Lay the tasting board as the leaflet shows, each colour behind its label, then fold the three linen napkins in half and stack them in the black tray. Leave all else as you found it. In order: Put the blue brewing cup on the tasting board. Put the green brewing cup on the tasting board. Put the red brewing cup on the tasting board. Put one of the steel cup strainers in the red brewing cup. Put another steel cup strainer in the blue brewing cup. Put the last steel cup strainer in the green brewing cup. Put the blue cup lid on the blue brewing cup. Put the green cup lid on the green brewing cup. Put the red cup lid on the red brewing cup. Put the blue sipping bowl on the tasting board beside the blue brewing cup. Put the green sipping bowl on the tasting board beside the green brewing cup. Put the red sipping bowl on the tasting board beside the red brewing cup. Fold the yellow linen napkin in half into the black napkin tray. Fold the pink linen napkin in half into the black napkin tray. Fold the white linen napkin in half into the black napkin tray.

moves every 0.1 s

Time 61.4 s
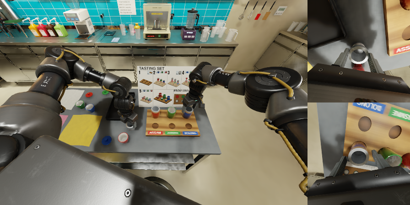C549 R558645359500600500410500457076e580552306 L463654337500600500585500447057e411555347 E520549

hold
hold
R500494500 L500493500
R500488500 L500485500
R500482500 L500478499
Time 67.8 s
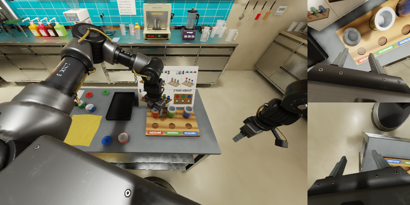C549 R610632306500600500406500467076e643540261 L500634347506600507576500434061e444539351 E520549

L457502481502504498496
L457503482502504498500
L457503481501504498496
L458502481502504498500
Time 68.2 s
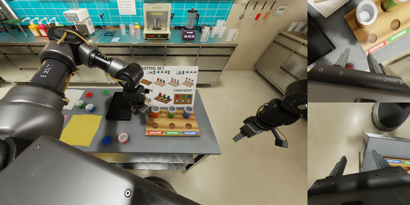C549 R610632306500600500406500467076e644540261 L484635340510599509572499430053e425541350 E520549

L458502481502504498496
L459503481502504498500e457504488
Re499496501 L458504481502504498496
L461504482502504498500e458505483
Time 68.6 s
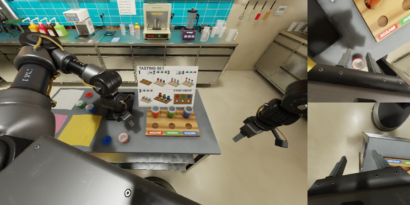C549 R610632306500600500406500467076e643540261 L463637331514598512567500426045e405543344 E520549

L474505485501504499497e482484490
L483505492500501500500e505463496
L488503498e509464497
L492502499e504479497
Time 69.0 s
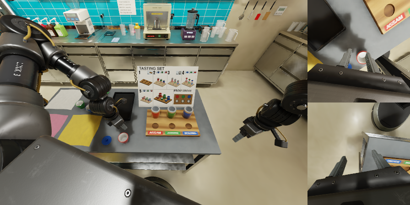C549 R610632306500600500406500467076e643540261 L455639328515598513565500424042e401533341 E520549

hold
L497500500
L498500500
hold
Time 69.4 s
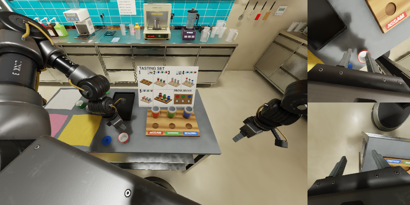C549 R610632306500600500406500467076e644540261 L455639327515598513565500424042e402531341 E520549

hold
hold
hold
R499498500
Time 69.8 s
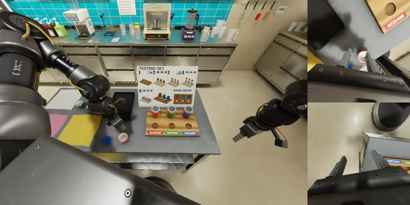C549 R610632306500600500406500467076e643540261 L455639327515598513565500424042e402531341 E520549

R500495500e500495500 L499501500e501500502
R500491500e500490501 L500501500e502500503
R500487500e500487501 Le501500504
R500484500e500485500 Le501500504
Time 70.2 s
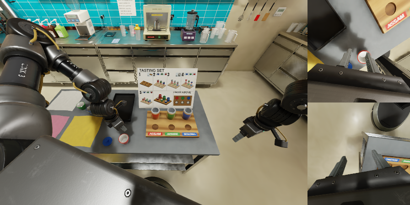C549 R610632306500600500406500467076e643541261 L455644327515598513565500424042e402536342 E520549

R500483500e500483500 Le501499503
R500484499e500484500 L500500500e500499503
R500485500e500486500 L500499499e500499502
R500490500e500489501 Le500499501
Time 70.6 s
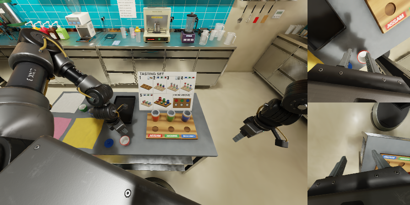C549 R610632306500600500406500467076e644540261 L455651327515598513565500424042e403541343 E520549

R500494500 L500499500
L500499500
hold
hold
hold
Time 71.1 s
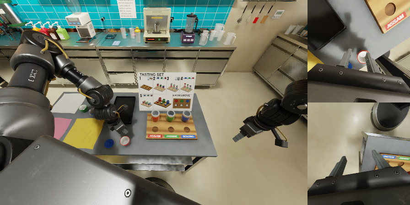C549 R610632306500600500406500467076e643540261 L455651327515598513565500424042e403542344 E520549

L495501497
L489503495500500500497e480511492
L484505493e469518486
L479507491500500500497e464521481
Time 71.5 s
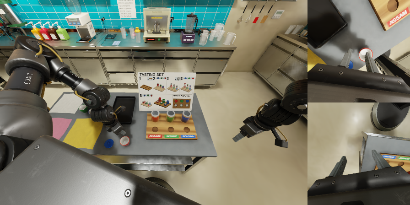C549 R610632306500600500406500467076e643540261 L451653325515598513565500424039e395547340 E520549

R499500499 L473509488e456524474
L470510487e450525465
L471510487501500499500e452522459
L472511487e457519458
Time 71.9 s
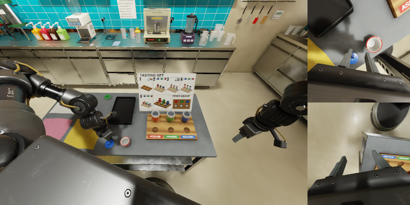C549 R610633306500600500406500467076e644540261 L438658320515598513565500424039e375558326 E520549

L476509489500500500497e467515463
L480507492e476508470
L486506494e485506478
L491504496
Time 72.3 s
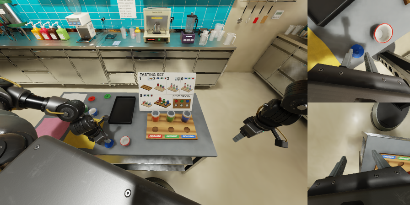C549 R610632306500600500406500467076e644540261 L430661316515598513565500424036e364562312 E520549

L495502498
hold
hold
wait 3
L501500499
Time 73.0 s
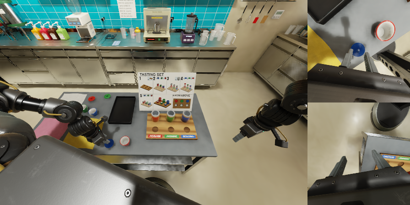C549 R610632306500600500406500467076e643540261 L428661316515598513565500424036e362562310 E520549

hold
hold
hold
L500504500
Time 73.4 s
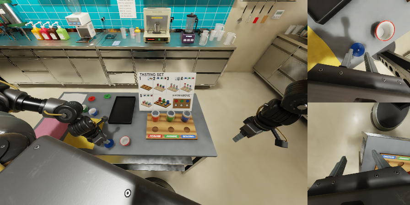C549 R610632306500600500406500467076e643540261 L428662315515598513565500424036e362562311 E520549

L499510500
L499515500
L500517500
L500517499
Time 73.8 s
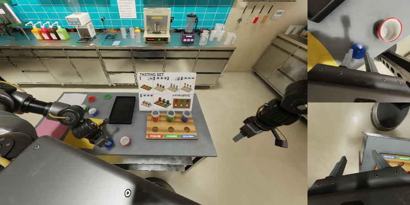C549 R610632306500600500406500467076e643540261 L428668315515598513565500424036e364565312 E520549

L499516499e501510499
L499513499e499510497
L500509499
L500505500
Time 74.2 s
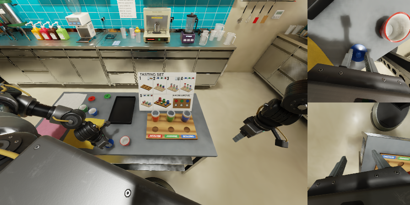C549 R610632306500600500406500467076e644540261 L428673315515598513565500424036e365568312 E520549

hold
hold
hold
L500500500500500500497
hold
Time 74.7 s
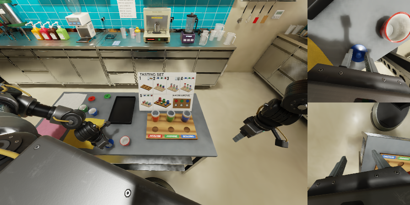C549 R610632306500600500406500467076e643540261 L428674315515598513565500424032e364569312 E520549

hold
L500499500500500500497
hold
L500500500500500500497
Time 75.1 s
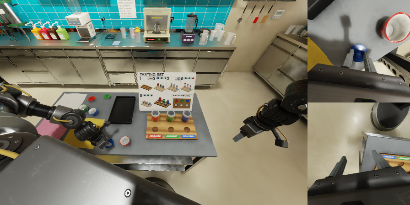C549 R610632306500600500406500467076e643540261 L428673315515598513565500424026e364568312 E520549

hold
L500500499500500500497
hold
L500500500500500500497
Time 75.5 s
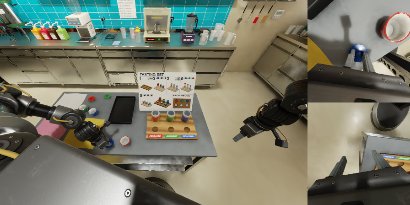C549 R610632306500600500406500467076e643540261 L428674315515598513565500424020e364569312 E520549

hold
L500500500500500500497
hold
L500500500500500500497
